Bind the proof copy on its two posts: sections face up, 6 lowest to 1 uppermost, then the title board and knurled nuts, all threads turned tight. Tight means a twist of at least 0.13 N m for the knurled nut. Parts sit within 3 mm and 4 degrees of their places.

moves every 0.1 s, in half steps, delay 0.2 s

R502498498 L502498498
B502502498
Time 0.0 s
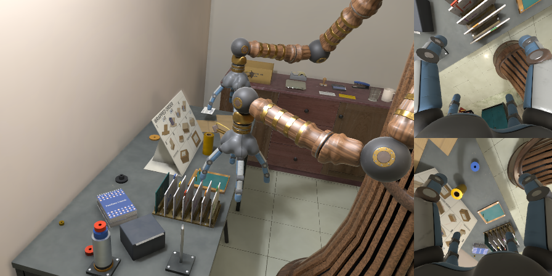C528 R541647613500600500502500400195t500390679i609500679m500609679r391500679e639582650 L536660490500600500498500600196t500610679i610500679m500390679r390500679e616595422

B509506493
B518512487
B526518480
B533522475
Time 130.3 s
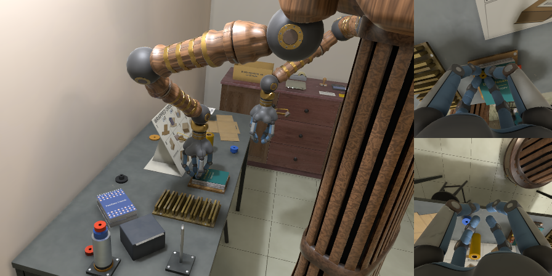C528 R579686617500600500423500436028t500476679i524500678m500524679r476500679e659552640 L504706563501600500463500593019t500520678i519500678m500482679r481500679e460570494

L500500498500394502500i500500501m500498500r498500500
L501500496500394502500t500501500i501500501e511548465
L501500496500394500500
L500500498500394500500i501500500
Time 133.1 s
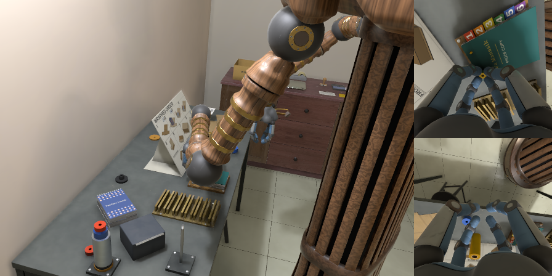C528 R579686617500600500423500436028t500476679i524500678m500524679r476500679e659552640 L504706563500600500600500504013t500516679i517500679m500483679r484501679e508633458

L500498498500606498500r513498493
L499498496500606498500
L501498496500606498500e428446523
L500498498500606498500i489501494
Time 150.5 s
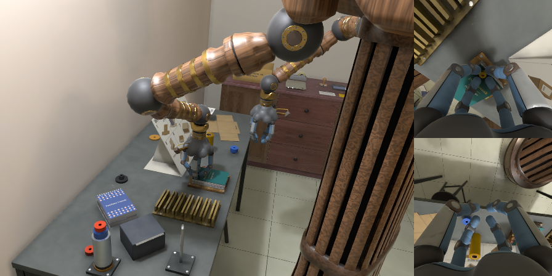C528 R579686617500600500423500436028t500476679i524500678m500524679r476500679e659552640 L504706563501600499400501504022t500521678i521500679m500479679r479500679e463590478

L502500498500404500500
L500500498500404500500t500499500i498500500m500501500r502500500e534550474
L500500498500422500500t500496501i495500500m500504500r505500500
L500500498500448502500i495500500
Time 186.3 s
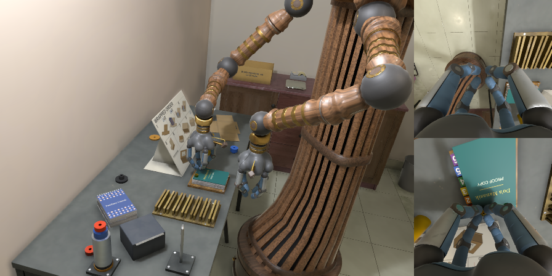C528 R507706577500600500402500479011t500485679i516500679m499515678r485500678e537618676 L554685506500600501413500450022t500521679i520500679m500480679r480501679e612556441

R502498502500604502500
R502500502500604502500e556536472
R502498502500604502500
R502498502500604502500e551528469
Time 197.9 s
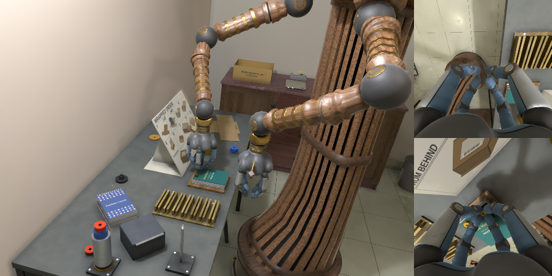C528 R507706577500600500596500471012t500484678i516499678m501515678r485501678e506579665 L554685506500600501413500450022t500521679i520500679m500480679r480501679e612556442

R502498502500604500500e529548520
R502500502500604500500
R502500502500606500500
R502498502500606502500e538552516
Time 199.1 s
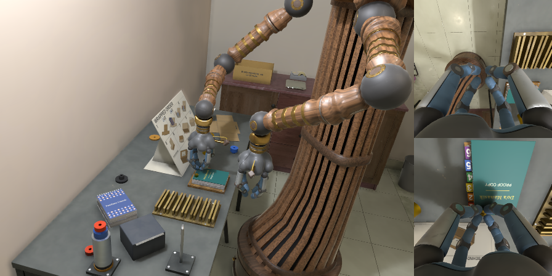C528 R507706577500600500411500455012t500484678i516500678m499515678r484500678e531612676 L554685506500600501413500450022t500521679i520500679m500480679r480501679e612556442

R502500502500604500500e557544481
R502498502500604502500
R502498500500604502500e558540475
R502498500500604502500
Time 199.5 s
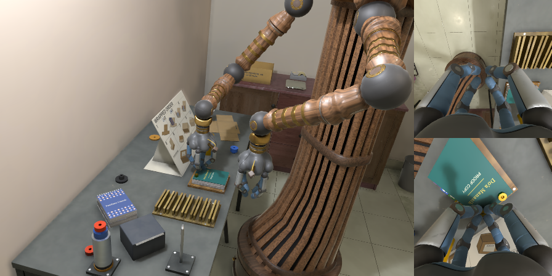C528 R507706577501600500406501533012t500484678i516500678m499515678r484500678e544623674 L555685506500600501413500450022t500521679i520500679m500480679r480501679e612556442

R502498500500606502500e555532470
R502498500500604502500
R502498500500590502500e538520473
R502500500500568502500
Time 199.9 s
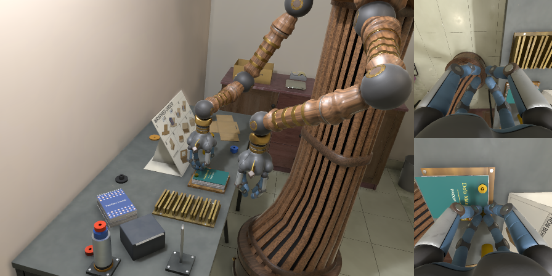C528 R507706577500600500458500591011t500484678i516500678m499515678r484500678e558632669 L555685506500600501413500450022t500521679i520500679m500480679r480501679e612556442

R502498502500540502500i489501494r511499495
R502498502500516500500
hold
hold
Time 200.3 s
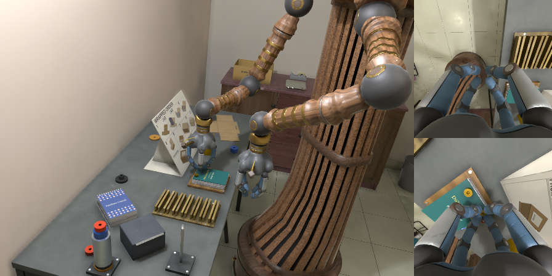C528 R507706577500600500501500600011t500484678i516500678m499515678r484500678e566635665 L555685506500600501413500450022t500521679i520500679m500480679r480501679e612556442

R502498500500496502500t500505497i493501496m499493496r507499496
R502498500500492502500t500501499i498500499m500498499r502500499
R502498502500476500500t500499500i501500500m500501500r499500500
R502498502500454500500t500498500i501500500m500501500r499500500e469486512
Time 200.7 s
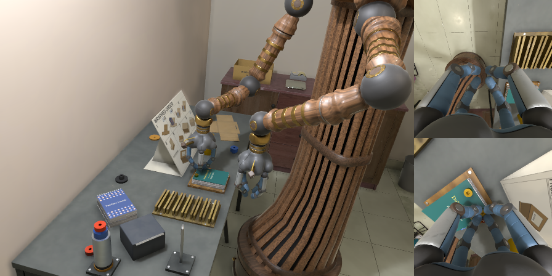C528 R507706577500600500499500600012t500484678i516500678m499516678r484500678e566635664 L554685506500600501413500450022t500521679i520500679m500480679r480501679e612556442

R502498502500426500500t500498500i501500500m500502500r498500500
R502498502500402500500t500498500i502500500r497500500e444472526
R500498502500392500500i502499499m500502499
R499498504500390500500e429458527
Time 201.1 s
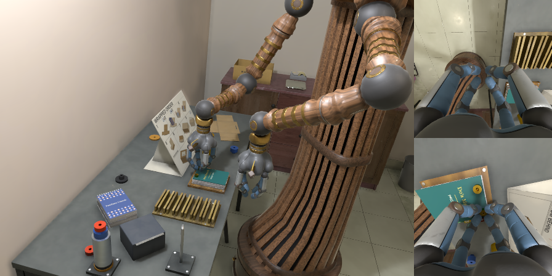C528 R507706577500600500457500590017t500482678i518501679m499518679r482500679e561633667 L554685506500600501413500450022t500521679i520500679m500480679r480501679e612556442

R502498502500390498500t500499500i501500500
R501498504500390498500r499500500e429450519
R502498502500392498500i501500501m501501501
R500498502500392498500t500499500e431446511
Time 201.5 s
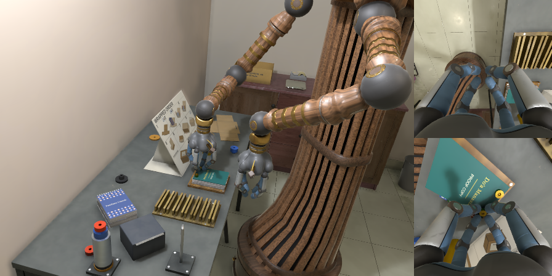C528 R507706577499600501404499529020t500480678i520500678m499520678r480500679e547625673 L554685506500600501413500450022t500521679i520500679m500480679r480501679e612556442

R502498502498390498500
R500498502498390498500e436442502
R502498502500390500500i501500500
R502498502500390500500
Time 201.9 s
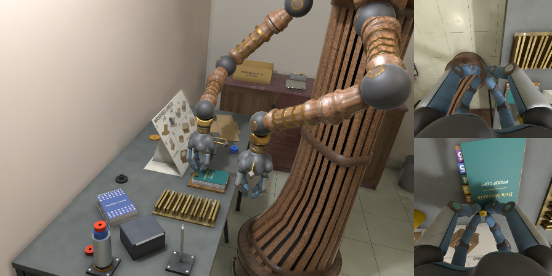C528 R507706577499600500414499449022t500479678i520500679m500521679r479500679e533614676 L554685506500600501413500450022t500521679i520500679m500480679r480501679e612556442

R502498502500392498500e446442485
R500498502500392498500
R499498504500392500500
R502498502500394500500e460446478
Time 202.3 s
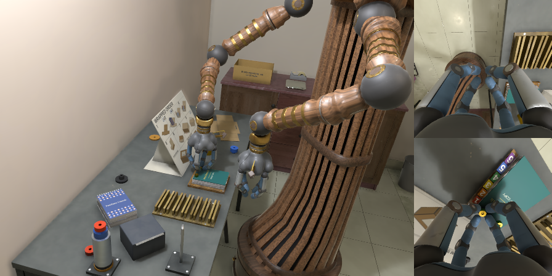C528 R507706577499600500479500402022t500479678i521500679m500521679r479500679e521602675 L555685506500600501413500450022t500521679i520500679m500480679r480501679e612556442

R502498502500396500500
R500498502500398500500i499500500m500498500r501500500
R500498502500418500500t500504500i496500500m500495500r505500500e474460475
R502498502500446500500
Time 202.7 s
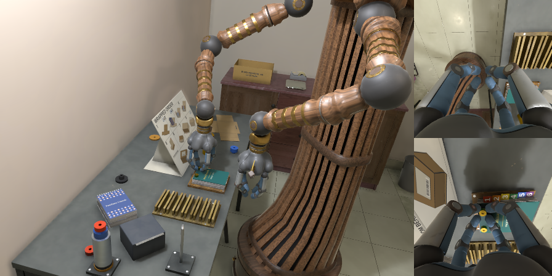C528 R507706577499600500556500417022t500479678i521500679m500521679r479500679e512590671 L554685506500600501413500450022t500521679i520500679m500480679r480501679e612556442

R502500502500474500500t500504501i495500500m500495500r505500500
R502502502500496498500t500504501i495500500m501494500r505500500
R501502504500520500500t500499500i500499500m501500500r505500500
R501502504500540500500t500504497i494500496m501493496r506500496
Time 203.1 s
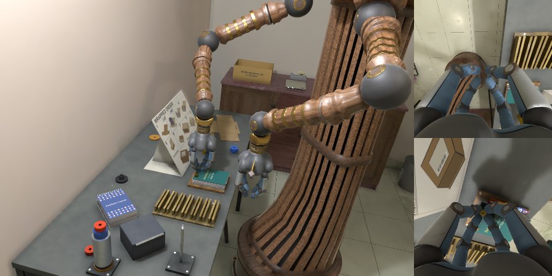C528 R507706577499600500581500441014t500483679i518500679m499516679r484500679e508583668 L555685506500600501413500450022t500521679i520500679m500480679r480501679e612556442

R501504504500564500500t500509495i487500492m500487492r513500492
R501502504500586500500t500513493i481501489m499480488r518499488e526542513
R504500503500598500500m499481489
R504502503500600500500
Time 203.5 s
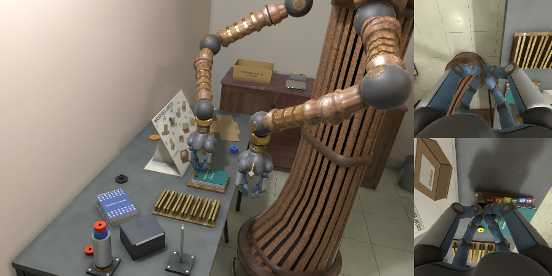C528 R507706577500600500555500416011t500484679i517499678m501515679r486501679e511588670 L554685506500600501413500450022t500521679i520500679m500480679r480501679e612556442

R504502503500598500500m499482489e538550512
R504502503500598502500
R502502502500598502500e541550508
R502502500498598500500
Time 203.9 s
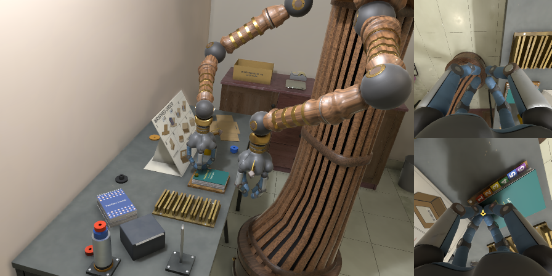C528 R507706577500600500485500401010t500485678i516500678m500514679r486500678e518598674 L554685506500600501413500450022t500521679i520500679m500480679r480501679e612556442

R504502501498600500500
R504502501500600500500e549550497
R504502501500598500500
R502502500500598502500
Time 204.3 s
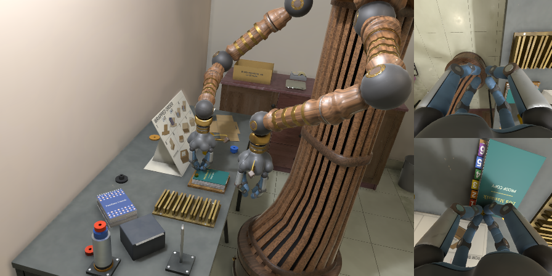C528 R507706577500600500423500437010t500485678i516500678m500514678r486500678e528609676 L554685506500600501413500450022t500521679i520500679m500480679r480501679e612556442

R502502500500586502500i484502490r517498489e547540491
R502502502500568502500
R502504500500552500500
R502506500500544500500
